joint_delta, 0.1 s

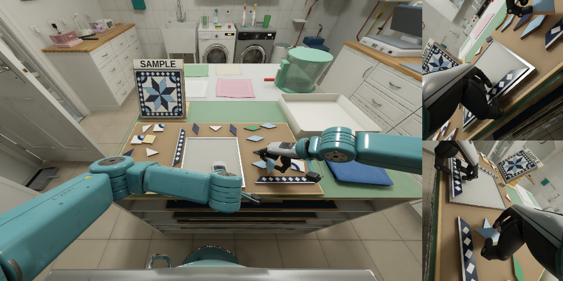R joints 97 68 -114 124 63 -35 22, 428 -223 51, 0 0 -100, 71 70 0, 17, tips 17 24 107, 17 68 108, 7 45 63. L joints 62 6 -90 114 18 -113 92, 371 -22 24, 2 11 -99, -100 -2 -2, 18, tips 17 -24 106, 17 -70 108, 6 -44 72. Torso joints 307. Base. Head 0 49. Camera 147 0 510, 66 0 -75, 0 -100 0

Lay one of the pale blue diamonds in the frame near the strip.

R500500500500500500500485t501512496i502488495m500500500 L528495500510529482521501t499500500i500500500m500500501 B500500500 E499500
